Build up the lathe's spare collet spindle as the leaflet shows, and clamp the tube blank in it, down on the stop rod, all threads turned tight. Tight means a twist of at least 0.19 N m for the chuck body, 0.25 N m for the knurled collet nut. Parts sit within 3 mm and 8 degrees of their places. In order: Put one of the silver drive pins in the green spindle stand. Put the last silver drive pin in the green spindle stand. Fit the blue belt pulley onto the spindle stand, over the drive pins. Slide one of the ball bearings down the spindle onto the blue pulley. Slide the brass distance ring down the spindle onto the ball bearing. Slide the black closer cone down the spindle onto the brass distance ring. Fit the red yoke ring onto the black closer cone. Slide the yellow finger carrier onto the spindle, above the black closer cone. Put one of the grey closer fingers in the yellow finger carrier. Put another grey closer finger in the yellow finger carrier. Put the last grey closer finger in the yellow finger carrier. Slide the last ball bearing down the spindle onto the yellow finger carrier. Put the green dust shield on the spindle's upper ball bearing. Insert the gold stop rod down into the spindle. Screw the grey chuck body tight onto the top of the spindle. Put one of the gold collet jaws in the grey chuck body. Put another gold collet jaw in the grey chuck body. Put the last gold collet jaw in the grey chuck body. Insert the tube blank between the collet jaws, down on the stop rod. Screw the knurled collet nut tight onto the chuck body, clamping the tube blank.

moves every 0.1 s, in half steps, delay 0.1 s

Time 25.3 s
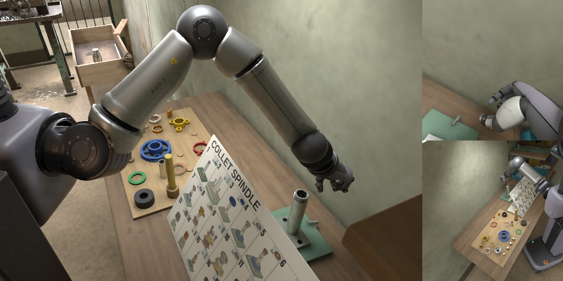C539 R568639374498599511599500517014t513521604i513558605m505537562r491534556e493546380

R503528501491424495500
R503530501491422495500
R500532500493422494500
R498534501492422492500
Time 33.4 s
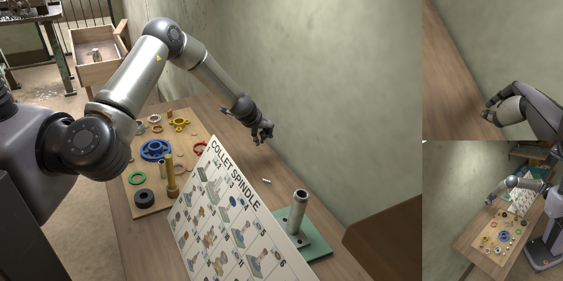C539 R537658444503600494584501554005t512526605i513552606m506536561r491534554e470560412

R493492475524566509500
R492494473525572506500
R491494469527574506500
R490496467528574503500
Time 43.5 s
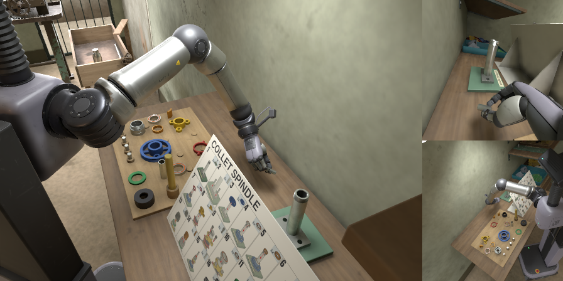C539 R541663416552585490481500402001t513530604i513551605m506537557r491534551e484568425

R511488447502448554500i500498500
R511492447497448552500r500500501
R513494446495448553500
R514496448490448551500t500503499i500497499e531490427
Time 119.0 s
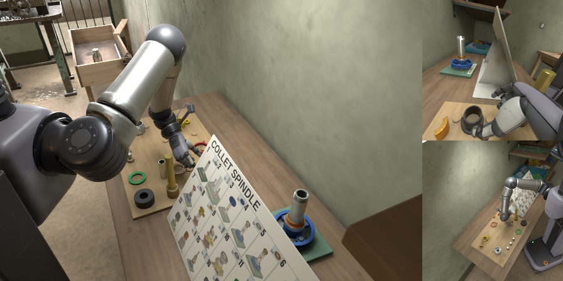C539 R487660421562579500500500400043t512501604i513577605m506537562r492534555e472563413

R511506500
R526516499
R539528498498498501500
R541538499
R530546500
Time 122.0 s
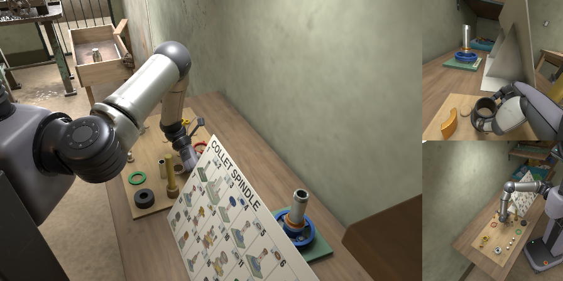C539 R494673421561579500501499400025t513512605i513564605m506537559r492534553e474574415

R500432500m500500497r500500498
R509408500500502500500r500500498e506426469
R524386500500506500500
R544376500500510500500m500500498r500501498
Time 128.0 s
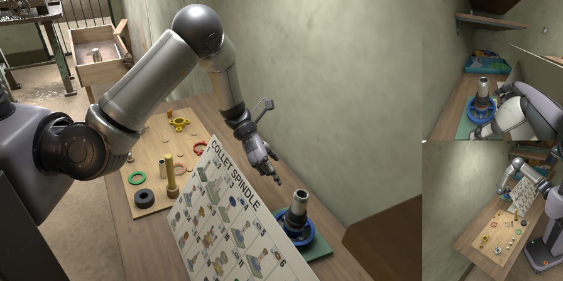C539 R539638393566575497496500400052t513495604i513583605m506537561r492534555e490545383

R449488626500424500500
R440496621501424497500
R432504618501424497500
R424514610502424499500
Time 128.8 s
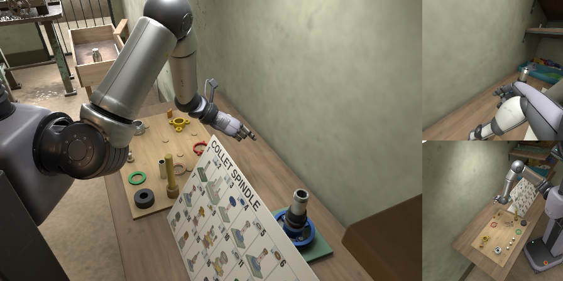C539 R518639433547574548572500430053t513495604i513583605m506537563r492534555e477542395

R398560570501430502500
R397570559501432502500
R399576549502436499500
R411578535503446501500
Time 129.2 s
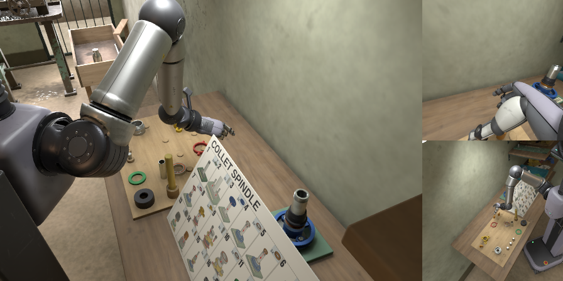C539 R502648446524575562593500464053t513495604i513583605m506537563r492534555e473548403

R426576524503458501500
R447566515501474502500
R468552508500486500500
R484532503
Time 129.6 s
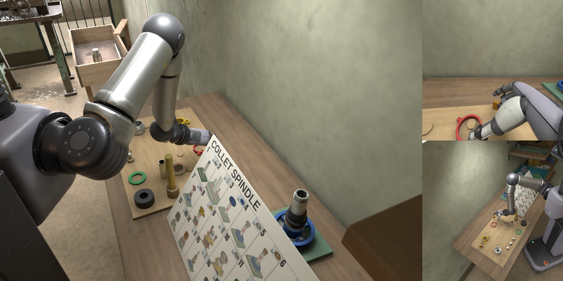C539 R489661451507574567599500489053t513495604i513583605m506537563r492534555e472558411

hold
hold
hold
hold
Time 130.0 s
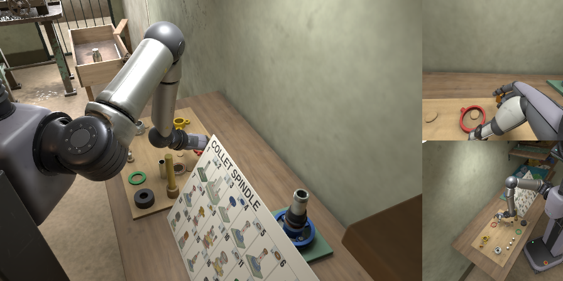C539 R487665451505574567600500492053t513495604i513583605m506537563r492534555e471562413

hold
R499506513500498500500
R501514528500496500500
R503528540500494500500
R504538542
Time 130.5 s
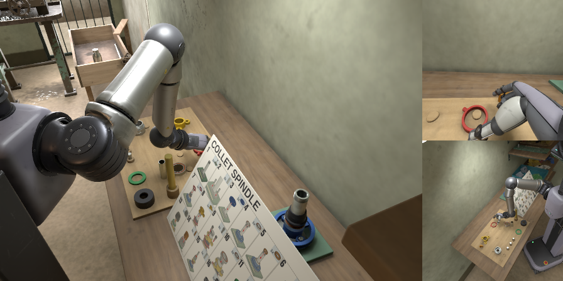C539 R487666454504574567600500493053t513495604i513583605m506537563r492534555e471563413

R501546532499496498500
R499548518
R498542505
R497532499
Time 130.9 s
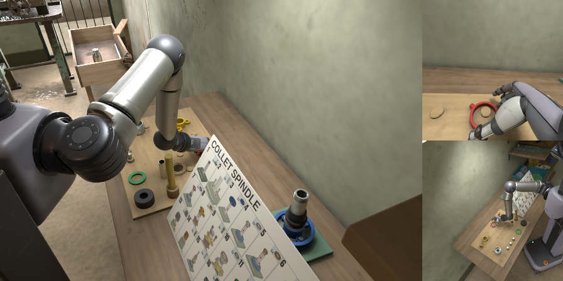C539 R487674459504574567600500495053t513495604i513583605m506537563r492534555e470570416

R499520498
hold
hold
R497498499
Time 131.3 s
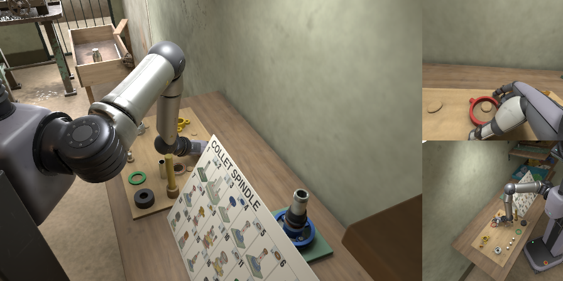C539 R487677459504574567600500495053t513495604i513583605m506537563r492534555e470575417

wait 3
Rt500504500i500496500
Rt500505500i500495500
Ri500495500
Rt500504500i500496500
Rt500505500i500495500
hold
Rt500504500i500495500
Rt500504500i500495500
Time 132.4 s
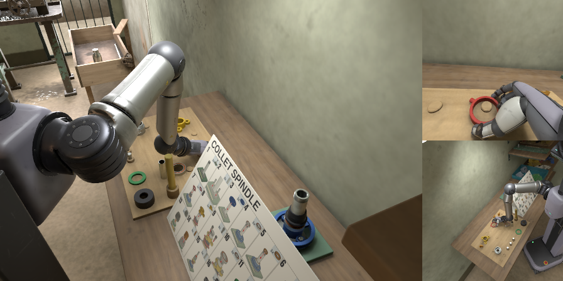C539 R487677459504574567600500495040t513503605i513574605m506537563r492534555e470575417

Rt500504500i500495500
Rt500503500i500497500
Rt500511500i501489500m500500498r500500498
Rt501520499i502481498m500500497
R499496498t501522498i502478497r500500497
R499486498t501523497i501478496m500500497
R499470498i501478496m500500497r500500498
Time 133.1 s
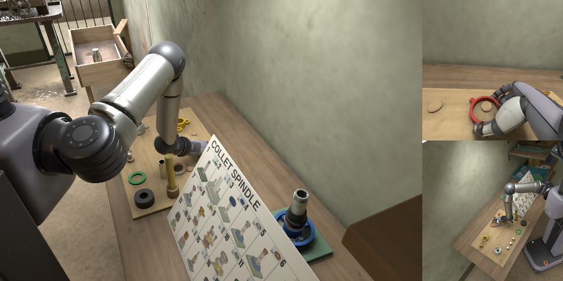C539 R487677459504574567600500495035t513506605i513570606m506537560r492534553e470575417

R499446498r500500498
R501422497500502500500m500500497r500500498
R513400494500514500500
R526384489500530500500m500500497r500500498
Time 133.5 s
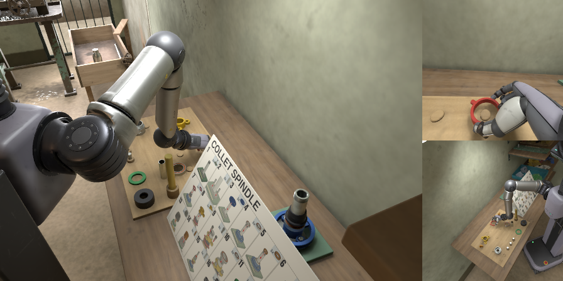C539 R488669459504574567600500494035t512506604i512570605m506537557r492534551e471568415

R544378480500546500500
R556380473500556500500
R570388465500564500500m500501498r500501498
R577398457500568500500
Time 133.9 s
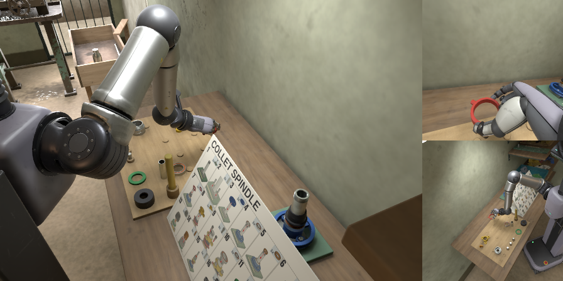C539 R496650456520574564596500470035t512506604i512570605m506537554r492534549e470552408

R584408447500572500500
R586416442500574500500
R585426436500576500500r500501499
R585434431500576500500
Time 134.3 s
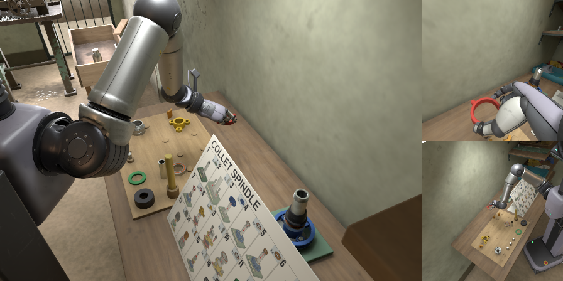C539 R510635447543574551577500436036t512506604i512570605m506538553r492535547e472543399

R581444427500576500500
R579452423500576500500
R575458418500576500500
R571464414499576498500
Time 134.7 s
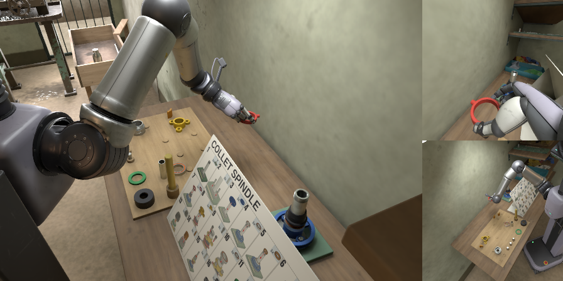C539 R525626435560574529543500410036t512506604i512570605m506538553r492536547e477541394

R567472409499576498500
R561478407499576498500
R558484404500576500500
R554490401500576500500
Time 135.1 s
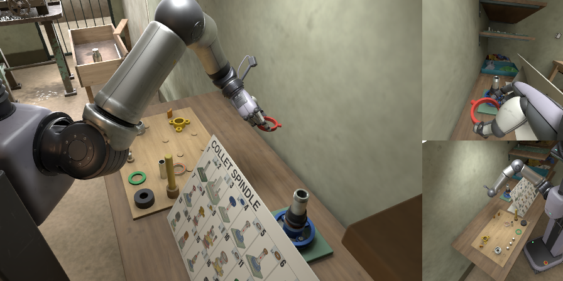C539 R536622419567574501502500400036t512506604i512570605m506538553r492536547e483544390

R550496397500576500500
R546504392500576500500
R541510390499574498500
R535516386497574499500
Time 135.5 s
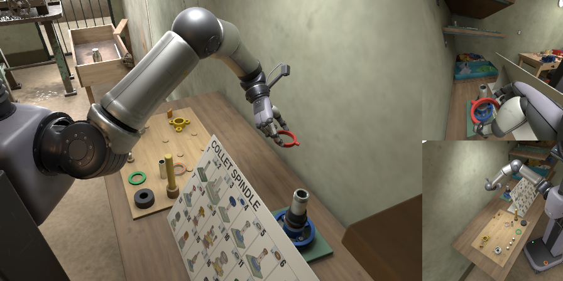C539 R545622402561575474460500408036t512506604i512570605m506538553r492536547e490548387

R527524385497574499500
R523530385500574500500
R517536396500568500500
R510538410500558500500
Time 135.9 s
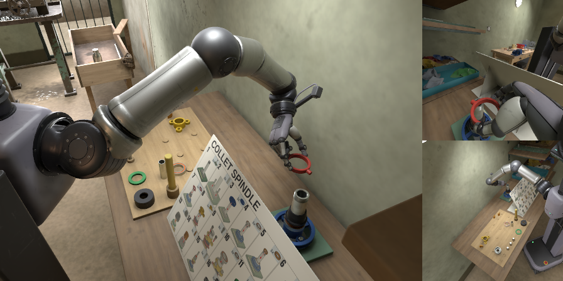C539 R549626383545574451426500432036t512506604i512570605m506538553r492536547e499555381

R504536435499540498500
R497532455
R497522477e507512497
R495510489500502500500e502506504
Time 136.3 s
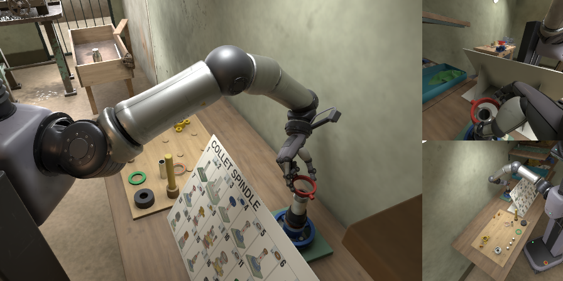C539 R550632372534574442413500450036t512506604i512570605m506538553r492536547e504561376

R497502497
hold
hold
hold
R497504499493498499500
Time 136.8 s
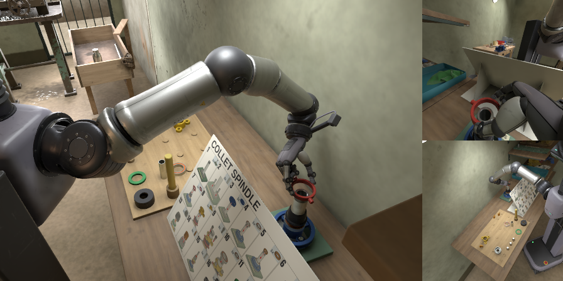C539 R550633371533574442413500451036t512506604i512570605m506538553r492536547e504562376

R497510499486498498500
R497514499485498496500
R497516499
R496516500
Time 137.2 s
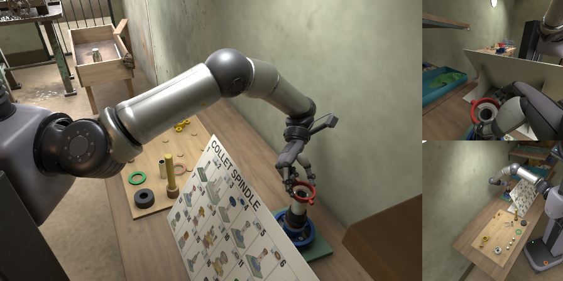C539 R550635371535570437414498450036t512506604i512570605m506538553r492536547e504564378

R496520500
R497532499
R497548499
R497564499
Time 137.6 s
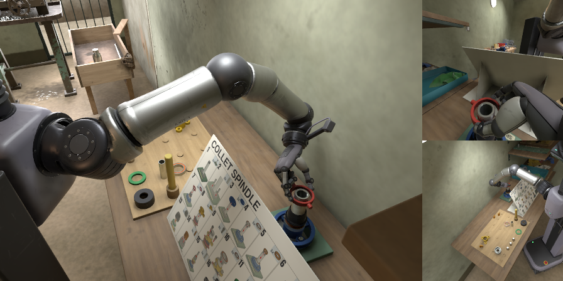C539 R550639371535569437414498450036t512506604i512570605m506538553r492536547e505566380

R497574499
R497574499
R497568499
R497552499
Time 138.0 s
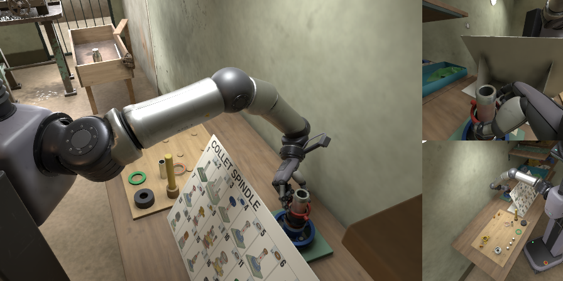C539 R550651371535569437414498450036t512506604i512570605m506538553r492536547e506575382

R497536499
hold
hold
hold
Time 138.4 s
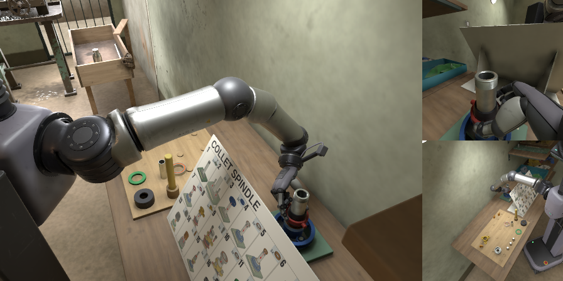C539 R550657371535569437414498450036t513506604i512570605m506538553r492536547e507581383

Rt500523498
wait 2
Rt499512499i501489499
Rt500500499i500501500
R500496500t500499500i500502500
R498492501t500497500i500503500
R492488508t500497500i500503500
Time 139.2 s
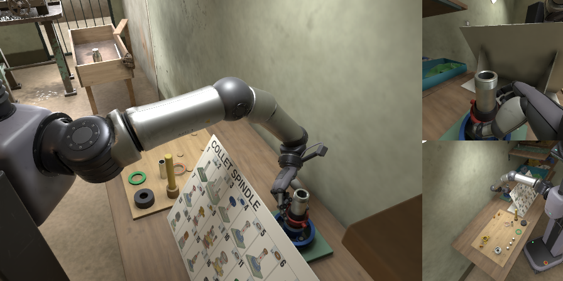C539 R550657371535569437414498450038t513504604i512572605m506538553r492536547e507581383

R486480517t500493500i500508500m500499502r500499502
R480466533t500492500i500510500m500499505r500498505
R470450546500496500500t500494500r500498506
R462436561501484502500m500500505r500498505
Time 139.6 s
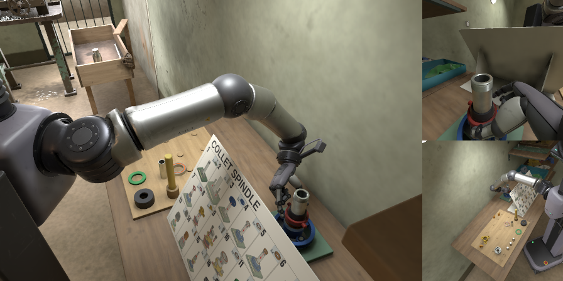C539 R549654373535569437414498450048t513497604i512579605m506537555r492535548e506578384

R451426572501470502500m500500505r500500504
R444422580501458502500r500500503e454412529
R441422583502454499500
R438428587503452501500m500500501
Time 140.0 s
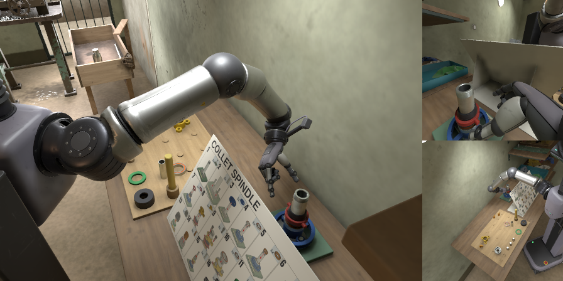C539 R542644384543570443421498438053t513495604i512583605m506537561r492534554e501567387

R439436589503452501500
R439442589501452502500
R439448589501452502500
R437454589501452502500
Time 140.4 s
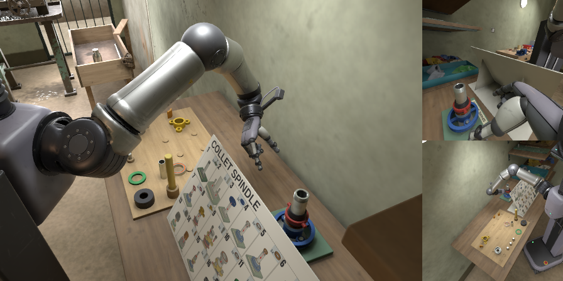C539 R533633399556571457441498419053t513495604i512583605m506537562r492534555e492555392

R435460590501452502500
R436466592501452502500
R438472591501452502500
R438478591502450504500
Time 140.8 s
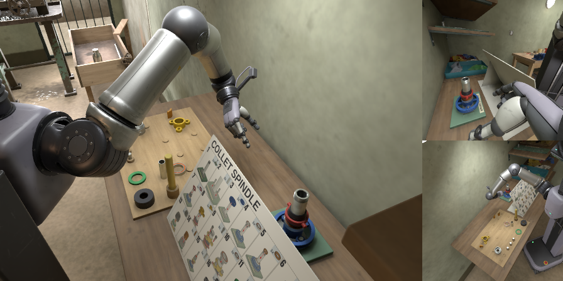C539 R523626414565572474465498406053t513495604i512583605m506537562r492534555e483549396

R439484589502452504500
R444490580501456502500
R450494570501462502500
R461498555503470501500
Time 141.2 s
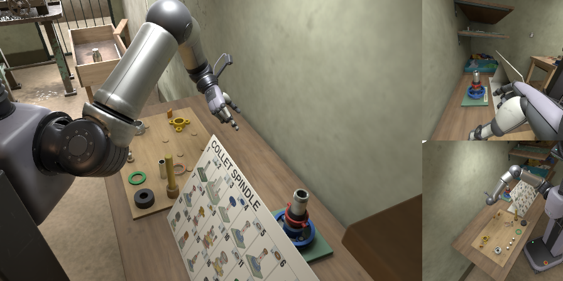C539 R514623430568573492491498400053t513495604i512583605m506537562r492534555e476547401

R470500540501478502500
R482500523500486500500
hold
hold
